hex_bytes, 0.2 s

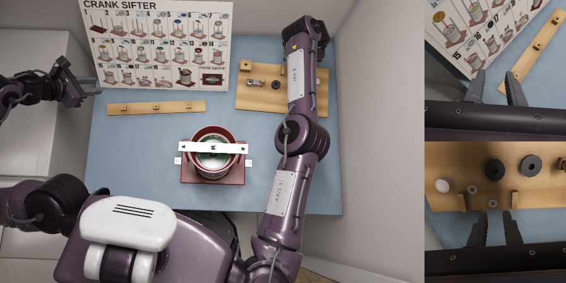R 263 1047 519, 0 99 14, -100 -1 4, 23. L -351 984 414, 52 78 36, 58 0 -82, 29. Base. Camera 1109, 0 97 24, 100 0 0

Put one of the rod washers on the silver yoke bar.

8057F37FC800800800CB4800800800800800800BBE800800800
